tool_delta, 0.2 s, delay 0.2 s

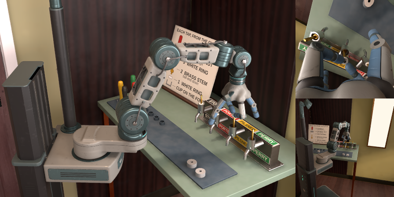R 326 851 1443, 0 100 0, -25 0 97, 11, tips 0 -15 128, 97 0 156, 0 15 126, -98 0 156. Base. Camera 1011, -1 46 89, 100 2 0

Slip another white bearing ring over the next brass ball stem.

R501499509500500500489t500503497i503500499m500497498r498500499 B500500500
